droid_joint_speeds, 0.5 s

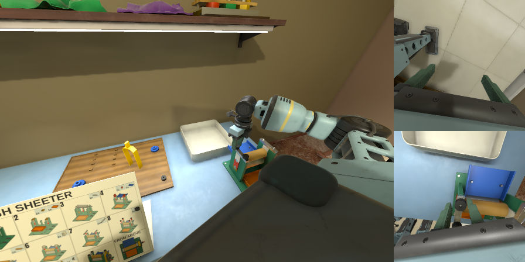R joints 63 80 -53 107 84 -92 18, 381 -477 1013, 0 0 -100, 11 -99 0, 35. L joints -5 15 -28 36 -158 17 -171, 14 323 417, -1 0 -100, 2 100 0, 110. Torso joints 506. Base. Camera 101 -49 1447, 67 -46 -59, -57 -82 0

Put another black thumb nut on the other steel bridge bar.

[0.20, -0.01, 0.01, -0.01, 0.09, -0.20, -0.96, 0.68, 0.00, 0.00, 0.00, -0.01, 0.01, 0.00, 0.00, 0.00, 0.001, 0.000, 0.000, 0.000]
